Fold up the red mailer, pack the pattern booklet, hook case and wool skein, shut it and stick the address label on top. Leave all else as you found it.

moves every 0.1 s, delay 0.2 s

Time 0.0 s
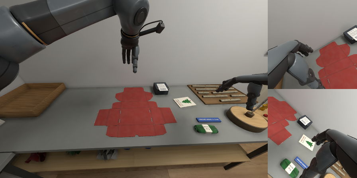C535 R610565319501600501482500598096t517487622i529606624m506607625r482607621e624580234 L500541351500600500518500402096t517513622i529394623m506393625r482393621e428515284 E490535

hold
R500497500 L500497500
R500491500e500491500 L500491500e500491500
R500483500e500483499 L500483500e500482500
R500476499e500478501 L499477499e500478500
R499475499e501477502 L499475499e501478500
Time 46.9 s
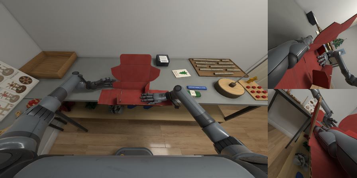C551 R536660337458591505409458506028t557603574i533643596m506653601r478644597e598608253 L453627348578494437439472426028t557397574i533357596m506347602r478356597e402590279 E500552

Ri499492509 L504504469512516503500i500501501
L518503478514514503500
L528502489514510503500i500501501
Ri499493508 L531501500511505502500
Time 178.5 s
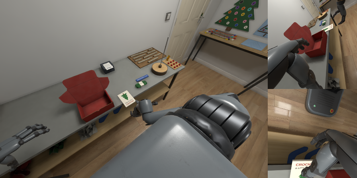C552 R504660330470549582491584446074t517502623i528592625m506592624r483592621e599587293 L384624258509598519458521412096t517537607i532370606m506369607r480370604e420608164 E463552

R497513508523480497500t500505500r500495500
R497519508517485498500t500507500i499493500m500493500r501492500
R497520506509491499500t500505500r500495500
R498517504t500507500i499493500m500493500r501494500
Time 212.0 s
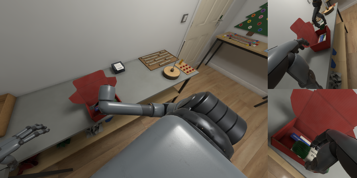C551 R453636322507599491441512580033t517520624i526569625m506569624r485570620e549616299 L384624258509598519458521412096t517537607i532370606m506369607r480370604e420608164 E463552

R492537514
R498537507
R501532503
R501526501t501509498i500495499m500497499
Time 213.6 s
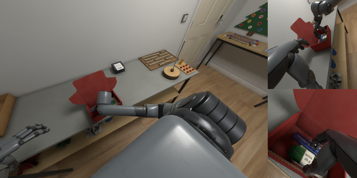C552 R444654328507599490441512580060t517508623i527584624m506585624r484581621e545616299 L384624258509598519458521412096t517537607i532370606m506369607r480370604e420608164 E463552

R501485499
hold
R500499500
hold
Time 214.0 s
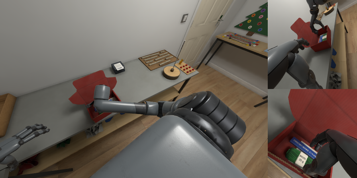C552 R445641327507599490441512580055t517511623i527582625m506582624r484582621e543615301 L384624258509598519458521412096t517537607i532370606m506369607r480370604e420608164 E463552

R500500499
R500500497 B502500499
R501500495 L501500501 B505500497
R503501493 L501500504500501500500 B508500494
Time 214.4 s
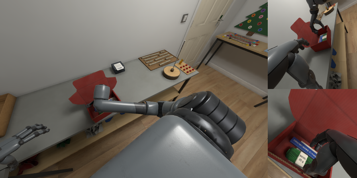C551 R445641326507599490441512580054t517511623i527582625m506582624r484582621e543615301 L384624258509598519458521412096t517537607i532370606m506369607r480370604e420608164 E463552

R503501491500499500500 L500500505 B510500493
R503501489 L500500504 B512500493
R503500487500499500500 B513500493
R502500485500498500500 B513500493
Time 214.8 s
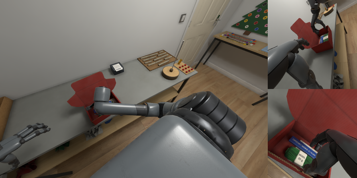C552 R447641323507599490440512579054t517511623i527582625m506582624r484582621e545616299 L384624259509598519457521412096t517537607i532370606m506369607r480370604e420608164 E463552

R501500486500498500500 L500500500 B512500493
R501500489 B511500494
R501500491500499500500 L500500499 B508500495
R500500494500498500500 L500500498 B505500496
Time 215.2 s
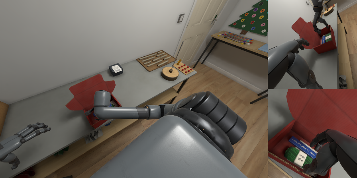C552 R447641317507599491438512578054t517511623i527582625m506582624r484582621e546617297 L384624260509598519457521412096t517537607i532370606m506369607r480370604e420608164 E463552

R499499496 L500499497
L500499497
R499499499 L500500497
R499500500
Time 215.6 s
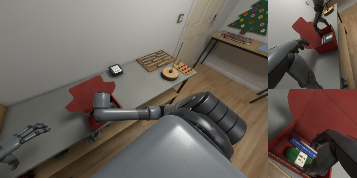C552 R447641314508599491437512577054t517511623i527582625m506582624r484582621e546617296 L384624259509598519457521412096t517537607i532370606m506369607r480370604e419608165 E463552

R499501500 L500500500500499500500
hold
hold
hold
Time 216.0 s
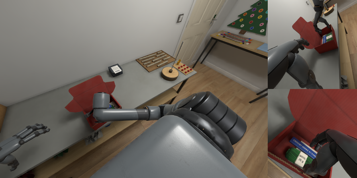C552 R447641314508599491437512577054t517511623i527582625m506582624r484582621e545617296 L384624259509598519458521412096t517537607i532370606m506369607r480370604e420608164 E463552

E512500
E538500
E572500
E599500
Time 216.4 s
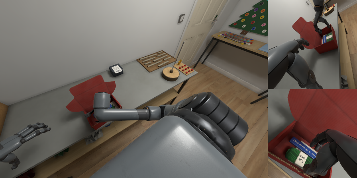C552 R449641316507599491439512578054t517511623i527582625m506582624r484582621e547617295 L385624262509598519455521413096t517537607i532370606m506369607r480370604e418608167 E465552

E612500
E605500
E580500
hold
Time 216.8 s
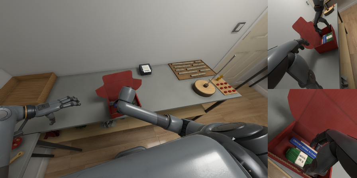C552 R489641329503599489476512596054t517511623i527582625m506582624r484582621e571617271 L408624306516598513424521438096t517537607i532370606m506369607r480370604e401608205 E489552

hold
hold
hold
hold
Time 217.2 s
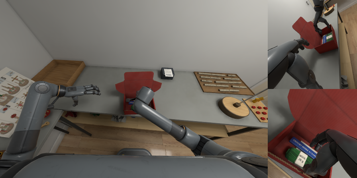C552 R511641329501599488497512599054t517511623i527582625m506582624r484582621e578617255 L427624323519598510413521456096t517537607i532370606m506369607r480370604e398608227 E501552

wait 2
R500498499505497500500t500497500i500504500m500504500r500504500 L506493509501504497500t500497502i500504503m500504503r500504503
R501496498511494499500i500503500m500503500 L512486519502509494500t500496503i500503502m500502501r501506505
R503495498517491498500t500493500i501507500m500507500r499507500 L520480530503514492500t500499501m500501502r500501501
R504494498522488498500t500498500i500501500m500502500r500502500 L527477540504516490500t500496504i499506505m500505505r500504504
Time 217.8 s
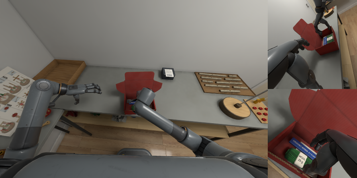C551 R512641329501600494494506600057t517510623i527584625m506584624r484584621e580617254 L430622326522597510411524460096t517535607i532372608m506371609r480372606e398608229 E501552

R504494496523487499500t500494500i501506500m500506500r499506500 L532479544504513491500t500492507i499509508m500510509r500504504
R503494496523487499500t500498500i500502500m500502500r500502500 L535483544504510493500i500501501m500501500r500504503
R500494498522488499500t500493500i501507500m500507500r499507500 L536485544503509494500t500486508i500507503m500505501r501506505
R495497500520489499500t500498500i500501500m500502500r500501500e515492489 L536487545503509494500t500499500i499504503m500505503r500504503
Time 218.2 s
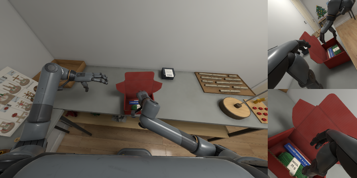C552 R513638329503596527477475594068t517504623i527589625m506589625r484590621e591615245 L442612343537593508409537481096t517529614i531379614m506378615r480377611e400606252 E501552

R482503507514493499500t500493500i501506500m500506500r499506500 L536492546502507495500t500495502i499509507m500511508r501509506
R470508514508496500500t500498500i500502500m500502500r500502500 L537497545502504497500t500496502i499508507m500510508r501508505
R469508515504498500500t500493500i501507500m500507500r499507500 L541501535i499511507m500511507r501511506
R477505511502500500500t500498500i500502500m500503500r500503500 L544504522t500496502i499508504m500506503r501506504
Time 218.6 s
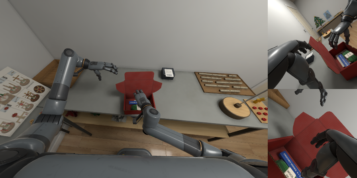C551 R507637332500586551465453581080t517499624i528595625m506595625r483595622e595613241 L459607363545589506411545494096t517522617i530385618m506384619r481384616e408600276 E501552

R489502504t500493499i500504500m500507500r499507499 L539503509i499507503m500506502r500505503
Rt500497500m500503500r500503499 L529502501t500498501i500505502m500505501r501506501
Rt500493498i501506499m500508500r499507500 L515501498t500497501
Rt500489496i501511496m500511497r499511497 Lt500492503i500505501m500505500r500505500
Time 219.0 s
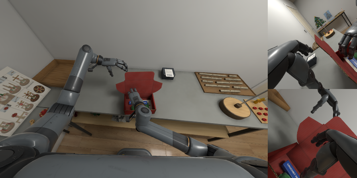C552 R500639336500585553464451579091t517493623i528600625m506601625r483601621e586617246 L476608372545589506411545495096t517517620i529395624m506394624r482393621e419597286 E501552

Rt500489494i501512494m500512495r499512496 Lt500490503i500504500m500504500r500505500
Rt500492496m500508496 Lt500495502i500503500m500504500
hold
R501500500r500501499 Lt500495501i500501500m500501500
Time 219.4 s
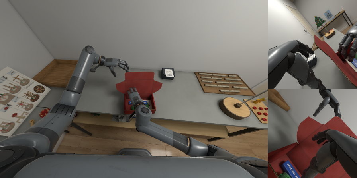C552 R500639336500585553464451579096t516481619i530611620m506613621r481613618e587617246 L478609371545589507411545495091t517508623i528402625m506399625r483400621e420598286 E501552

Lt500489502i500504501m500501500
Lt500498500i500500499
Lt500499500i500501500m500501500
Rt500497499i500503499m500503499r500502498 Lt500504499i500498500
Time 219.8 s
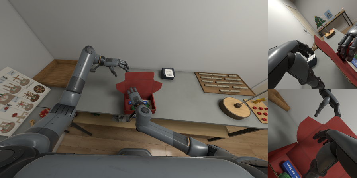C552 R500639336500585553464450579096t517479618i530614619m506615620r481615617e586617246 L478608371545589507411545495082t517501625i528404625m506401625r483401621e420598286 E501552

Rt500496498i500504497m500504497r500504497 Li500498500
hold
hold
R499501500t500498499i500502499m500501499
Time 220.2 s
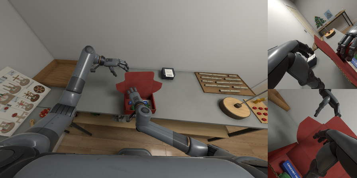C552 R500639336500585553464450579096t516476616i530616617m506618618r481618614e587617246 L478608371545589507411545495086t517504624i528402625m506402625r483401621e420598286 E501552

R499505500502500500500i500501500
R498510500504500501500t500495498i500503498m500503498r500503498
R498513500504500501500t500495497i500504497m500504497r500504497 L502500499500501499500
R498513501t500496498i500502498m500503498r500503498e499500501 L504499496500503498500
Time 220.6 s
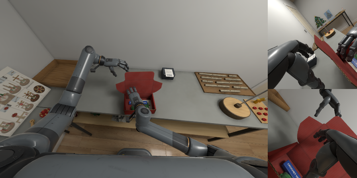C552 R499640336500584555464449578096t516476616i530619616m506619617r481619614e586617245 L478609371545589507411545495086t517505624i528402625m506402625r483401621e420598286 E501552

R499510503499500500500t500495494i501505496m500505496r499505496 L507498491500506497500
R500505504496500500500t500494494 L509498487500510495500
R500501502496500500500i500503498 L507499486502516494500
R500500500t501499498 L503499486504520494500
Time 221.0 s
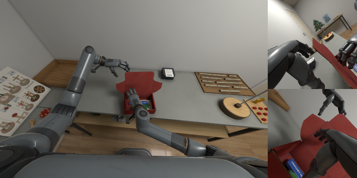C552 R499645337499583556465448578096t516469612i531623612m506625613r480624610e586617245 L481608368549587504413549501086t517505624i528402625m506402625r483401621e421598286 E501552

R500500500499500500500 L501501486506523495500
L499503487506525497500
Rt501497497 L498504490505522499500e506482516
R502502502498501500500t501495496 L499504493504516501500e501484512
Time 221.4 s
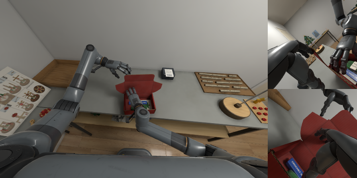C551 R498645337499584554464449578096t516471611i531625611m506626612r480624609e585617246 L482608362555583493422554531086t517505624i528401625m506402625r483401621e424595290 E501552

Rt502494495r500504498 L499503496502509501500i500501500e499490507
Rt502493495r499505498
Rt502492494r499506498
Rt502491494r499507497 L499502499
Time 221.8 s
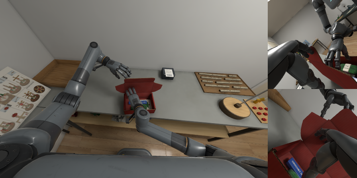C551 R498645337499583555464448578096t516472612i531625611m506626612r480622609e585617246 L482609360554583487430553548086t517505624i528402625m506402625r483401621e425589295 E501552

L499503498
Rt502491493r499508496 L499504495504500501500
Rt502495497r500505498 L499505490507500501500
Ri500499501m500499501 L499507485511500502500
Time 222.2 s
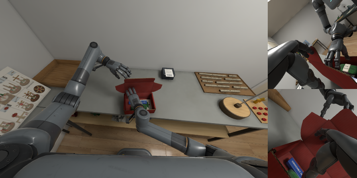C551 R498645337499583555464448578096t516470611i531625611m506626612r480623610e585617246 L482609359554583487430552548086t517505624i528402625m506402625r483401621e425589295 E501552

R501501502t501501500i500498501r500499502 L499509482514499502500
R502500500495501500500t500510506i500493504m500496502r500498502 L499513484514499500500
R502498498494501500500t500520510i500488506m500493503r500498502 L499516489512499500500
R502496497493500499500t500524511i499486507m500491503 L500516495509498500500
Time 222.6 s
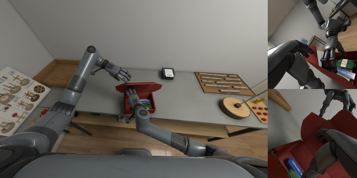C551 R498645337499584555464449578096t516473613i531623612m506625612r481621611e585617246 L482611354553585503428543555087t517505624i528401624m506402625r483401621e420596288 E501552

R502495497493499499500t500521508i500489504r500500501 L500513499506498499500i499505501
R501494496494499499500t500516505i500492503m500495502r500500501 L500509501i499507502
R501494494495499498500t501518501i499485507m500487508r500497503 Li499509502
R503495491495499498500t501509500i499491506m500489508r501493505 Li499510503
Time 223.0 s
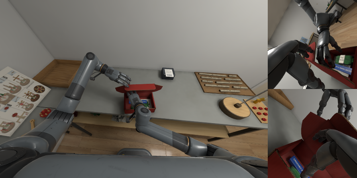C551 R499643335500588547463456582096t516498625i529608619m506616616r481618614e586617247 L482616352555582513428538558089t517505624i529396623m506402625r483401621e417602280 E501552

R507495487495499499500t500477493i501506500m500498504r500496503 Li499510502
R516496479496500499500r500495503 Li499509502
R525497471496500499500t500487499i500500501m500494502r501489503
R532497467495499500500t500498500i500497502m500497502r501495502 Li500503501
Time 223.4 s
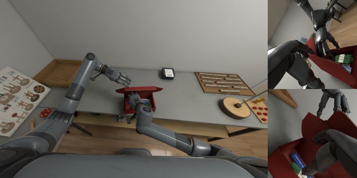C552 R502641329501591541461462584093t517497624i529605623m506608623r481612618e589616246 L482616352555583514428538558085t517505624i528404625m506402625r483401621e417602279 E501552

R538497470495496500500t500498500i500500501m500500501r500499501e541472474 Li500502500
R547496483495490500500t500502501i500499501m500498501r500498500e554452483 Li500500499
R554493497493484500500t500507502i499494502m500497500r501493500 Li500499499
R556491506493481501500t500518504i499487503m500494500 Li500498500
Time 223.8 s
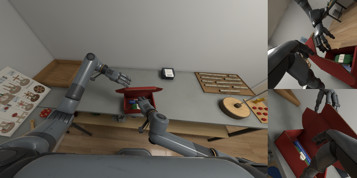C551 R517639316499594535456468584096t517487622i529606623m506607624r482607621e603608235 L482616352555583514428538558084t517505624i528406626m506402625r483401621e417602280 E501552

R550490508494482502500t500502501i500498501m500497500r500497500 Li500498500
R531493506496489501500t500502500i500501500m500499500r500499500e522436513 Li500498500
R511497502t500511501i500496501m500496501e507466516
Rt500498499i500500499m500498500e503480514 Li500498499
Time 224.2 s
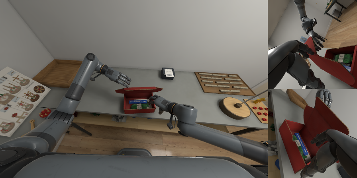C552 R538636317490596525435474572087t517497625i528599626m506601625r483600621e625574234 L481617352554583514428538558085t517505624i528404625m506402625r483401621e417602279 E501552

R501500500t500499500i500501500e501484513 Li500498499
Rt500508501i500495501m500495500e501485512
R502500500t500498500i500501500m500500499r500499500e500485512 Li500498500
R519497503498493500500t500501500i500499500m500499500e502470503 Li500498500
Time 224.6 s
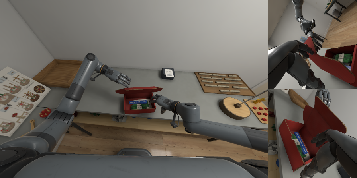C552 R539635317490596525434475571085t517498625i528599626m506599625r483599621e628562240 L482617352554583514427537558086t517505624i528403625m506402625r483401621e417602279 E501552

R543493507495483501500t500491498i500504498m500502500
R552488512494478502500t500497499i500502499m500499500
R550485517495477503500t500504500i500499500m500498500e498474505
R533484527499475504500t500497499i500501500m500501500e498504515
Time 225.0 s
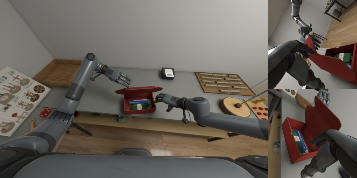C551 R551633319486597518423478560083t517498625i528597625m506598625r483599621e629549242 L482617352554583514427537558087t517505624i528401625m506402625r483401621e417602279 E501552

R511484538502472505500t500496499i500500499e496521533
R494480549505471507500i500501499e490531548
R488479553507471508500 Li500501500
R486480551507472507500
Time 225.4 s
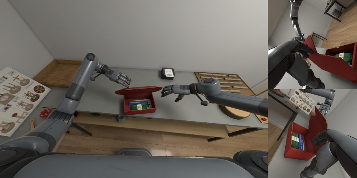C551 R560626333474596511407472525086t517496624i528598625m506598625r483599621e627547250 L481617352554583514427537558087t517505624i528401625m506402625r483401621e417602280 E501552

R487480549507473507500
R491483541506478506500
R493487531504484504500
R496492518503490502500 Li500501501
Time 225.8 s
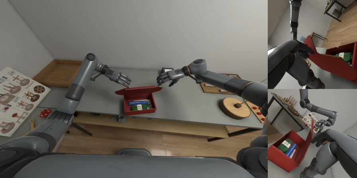C552 R554617354459591507410460482087t517495624i528598625m506598625r483599621e616560275 L482617352554583514427537558087t517505624i528401624m506402625r483401621e417602279 E501552

R499497506
Li500502501
hold
R501500500
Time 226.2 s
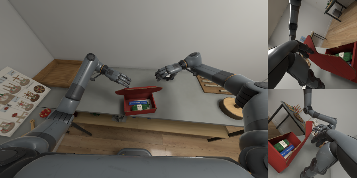C552 R552614361456589504414459469087t517495624i528598625m506598625r483599621e605563286 L482617352554583514427538558087t517505624i528401625m506402625r483401621e417602279 E501552

L499500504
L497499511
L495498518i500501500
L493496524i500500499
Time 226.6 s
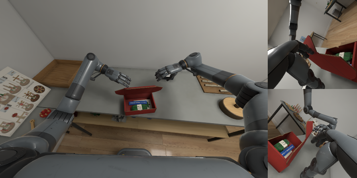C552 R552614361456590505414459470087t517495624i528598625m506598625r483599621e605563286 L481617353554583514427538558086t517505624i528402625m506402625r483401621e417602280 E501552

L489495521498496501500i500500499
L484494512494491503500i500499499
L478494498488485504500i500499500
L473494487483479505500
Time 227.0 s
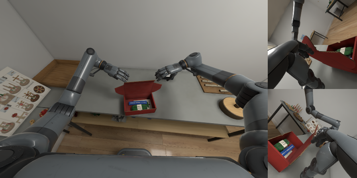C552 R552615361456590504414459470087t517495624i528598625m506598625r483599621e605563286 L477615362553584514425538554086t517505624i528403625m506402625r483401621e419597286 E501552

R498499499 L473496477483479506500
L477499469487483505500t500501500i500499500m500499500r500499500
R501500500 L487505460491487503500t500504499i500497500m500496499r500496500
L495510450495489503500t500501500i500498500m500498500r500499500
